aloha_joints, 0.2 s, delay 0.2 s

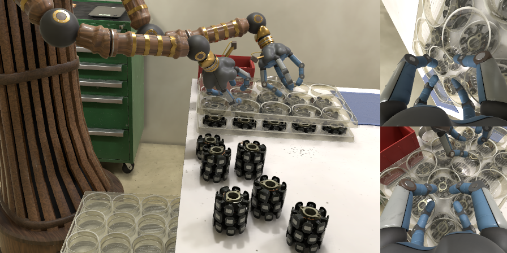R joints -9 55 -76 60 77 -42 101, 634 425 918, 0 71 -70, 70 -50 -50, 59, tips 0 -36 175, 32 0 174, 8 43 177, -40 -7 177. L joints -2 31 63 89 12 -81 -17, 734 630 918, 71 -1 -70, -50 -71 -50, 60, tips 0 47 179, 33 0 175, 0 -33 174, -47 -2 178. Torso joints 462. Camera 1569 -693 1527, -64 62 -47, 68 73 5
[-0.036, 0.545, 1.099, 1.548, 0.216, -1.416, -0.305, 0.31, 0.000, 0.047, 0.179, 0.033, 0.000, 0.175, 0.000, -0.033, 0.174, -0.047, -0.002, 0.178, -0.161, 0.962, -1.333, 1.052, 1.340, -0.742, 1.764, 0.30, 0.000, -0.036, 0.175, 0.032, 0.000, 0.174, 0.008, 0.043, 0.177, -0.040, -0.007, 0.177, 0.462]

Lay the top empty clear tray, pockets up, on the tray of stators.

[-0.030, 0.513, 1.109, 1.499, 0.257, -1.334, -0.346, 0.23, -0.001, 0.037, 0.176, 0.032, 0.000, 0.174, 0.000, -0.033, 0.174, -0.032, 0.006, 0.173, -0.205, 0.926, -1.312, 0.972, 1.345, -0.690, 1.684, 0.22, 0.000, -0.035, 0.176, 0.032, 0.000, 0.174, 0.000, 0.032, 0.174, -0.032, 0.000, 0.174, 0.462]
